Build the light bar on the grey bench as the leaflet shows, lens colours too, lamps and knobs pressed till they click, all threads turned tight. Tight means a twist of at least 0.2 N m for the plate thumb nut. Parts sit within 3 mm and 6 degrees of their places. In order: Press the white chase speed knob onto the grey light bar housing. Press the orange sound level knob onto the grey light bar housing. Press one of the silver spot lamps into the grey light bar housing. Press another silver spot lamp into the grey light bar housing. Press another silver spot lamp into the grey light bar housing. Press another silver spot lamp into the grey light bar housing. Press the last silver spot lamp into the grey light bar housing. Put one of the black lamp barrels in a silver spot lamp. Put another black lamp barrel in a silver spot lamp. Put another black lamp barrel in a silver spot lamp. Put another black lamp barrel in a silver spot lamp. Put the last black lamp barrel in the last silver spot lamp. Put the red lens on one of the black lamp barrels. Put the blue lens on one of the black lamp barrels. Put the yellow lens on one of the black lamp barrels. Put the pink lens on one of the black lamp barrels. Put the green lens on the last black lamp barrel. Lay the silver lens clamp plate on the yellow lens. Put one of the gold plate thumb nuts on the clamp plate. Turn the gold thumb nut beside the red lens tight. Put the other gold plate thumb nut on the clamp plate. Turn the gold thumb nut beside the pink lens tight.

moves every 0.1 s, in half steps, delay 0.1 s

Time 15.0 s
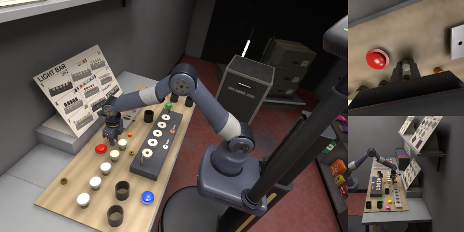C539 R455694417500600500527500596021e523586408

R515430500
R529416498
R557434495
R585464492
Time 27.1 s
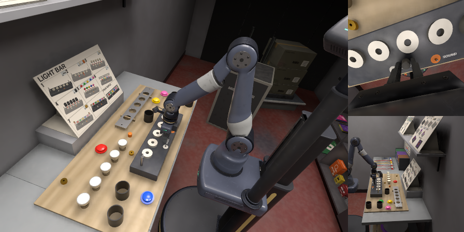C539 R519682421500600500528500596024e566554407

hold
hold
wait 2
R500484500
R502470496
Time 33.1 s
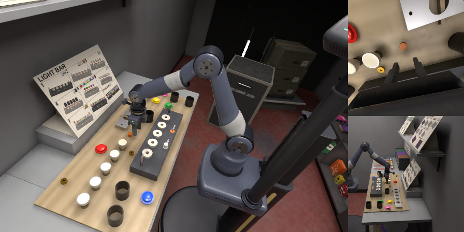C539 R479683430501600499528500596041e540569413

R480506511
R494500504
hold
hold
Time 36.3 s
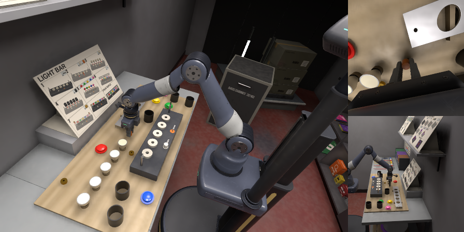C539 R473690432500600500528500596021e534575415

R573432508
R595462512
R607482515
R612490515
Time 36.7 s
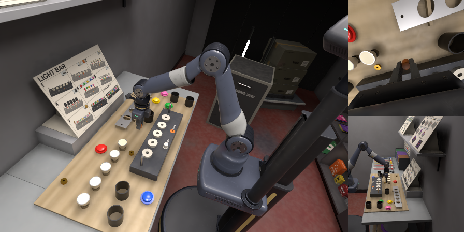C539 R487677434499600500528500596021e549564414

R612494515
R610496514
R608498513
R599500513
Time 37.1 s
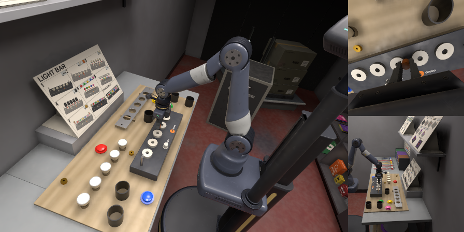C539 R511675437499600500528500596021e564556412

R574504511
R548506506
R521504503
R506502501
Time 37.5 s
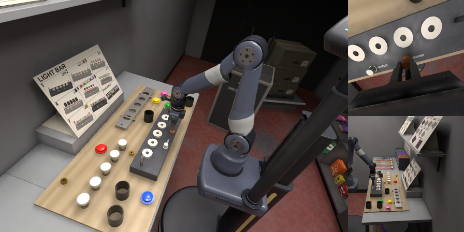C539 R528676439499600500528500596021e574553411

hold
hold
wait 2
R499500502
hold
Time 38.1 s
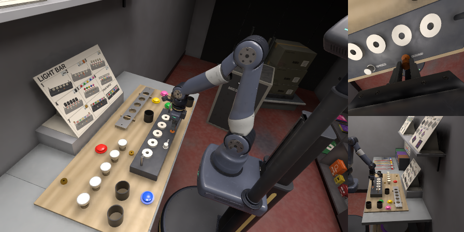C539 R528676439500600500528500596021e574553411

R499500502
hold
hold
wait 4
R501506498
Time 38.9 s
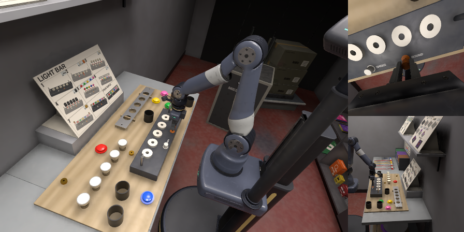C539 R528677439500600500528500596021e573553411

R501512498
R500514500
R500512500
R502512501
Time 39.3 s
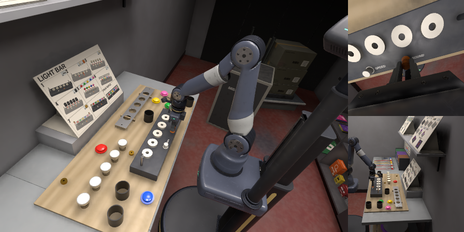C539 R528679439500600500528500596021e572553412

R502510501
hold
hold
hold
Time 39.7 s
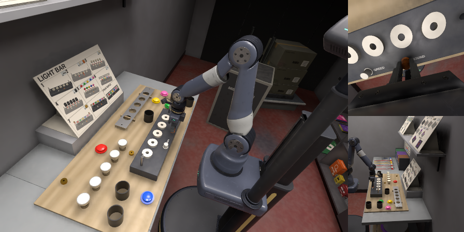C539 R528681439500600500528500596021e570554413

R502504501
R502508501
R500510500
R500510500
R502512501
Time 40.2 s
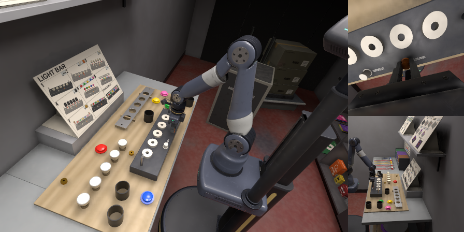C539 R528682439500600500528500596021e569554414

R502514501
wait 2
R502508501
R503502499
R502496501
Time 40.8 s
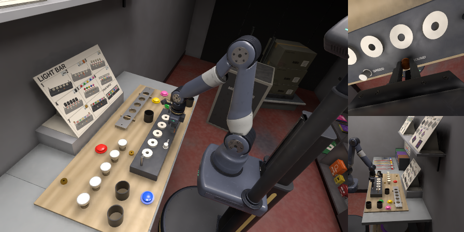C539 R528682439499600500528500596021e569554414

R502492501
hold
hold
R502492501500500500511
hold
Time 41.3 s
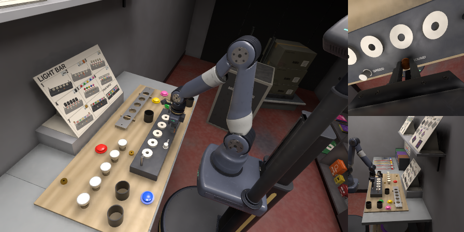C539 R528682439500600500528500596021e569554414

hold
hold
R500490500
R501470498
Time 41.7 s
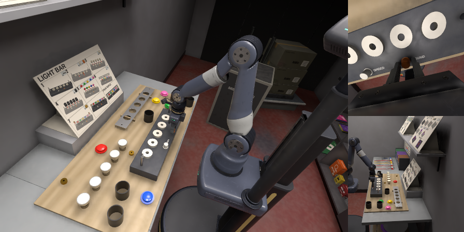C539 R528681439500600500528500596032e570554413

R498450495500500500527
R490436487
R472442466
R451470439
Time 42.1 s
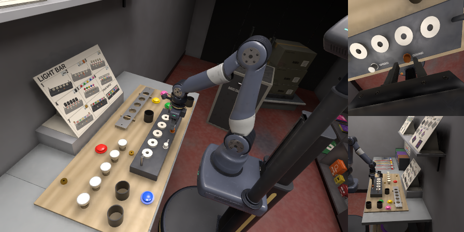C539 R527671438499600500528500596044e577551408

R435490421
R431500415
R431502413
R431502413
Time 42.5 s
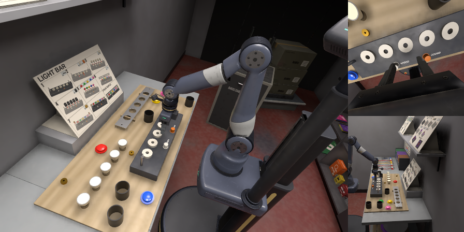C539 R514667422500600501528499596059e574552404

R431502415
R430502412
R431502415
R431502415
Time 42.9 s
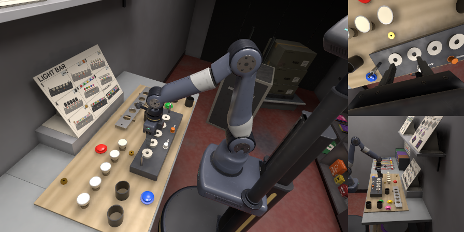C539 R499667403500600500528499596059e564555399

R431502415
R431502413
R431502413
R431500415
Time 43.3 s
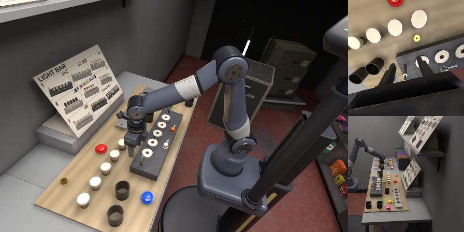C539 R484667384500600500528500596059e552560392

R432500417
R433500415
R433500415
R431500415
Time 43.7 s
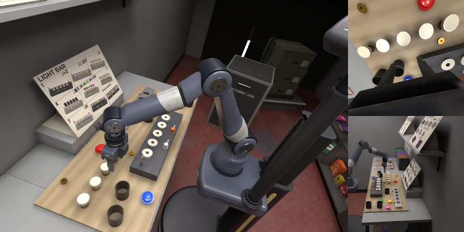C539 R468668365500600500528500596059e540569384

R433502415
R434502416
R442514428
R459534449
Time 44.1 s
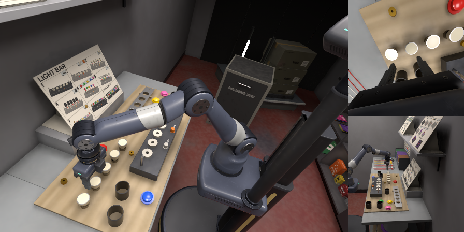C539 R453668346501600500528500596059e528584373

R476546470
R490544487
R501528498
R504510502
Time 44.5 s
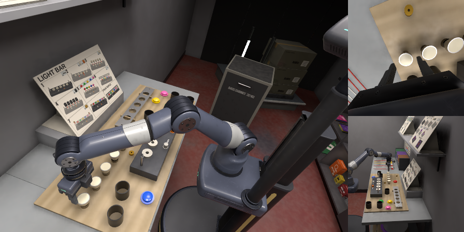C539 R446677338501600500528500596059e522595368

hold
R501498503
hold
hold
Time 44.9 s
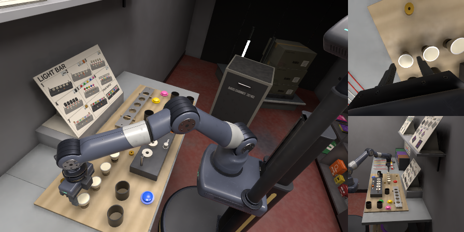C539 R446679338500600500528500596059e521595368

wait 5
R504496502
hold
hold
R504498502
hold
R503500499
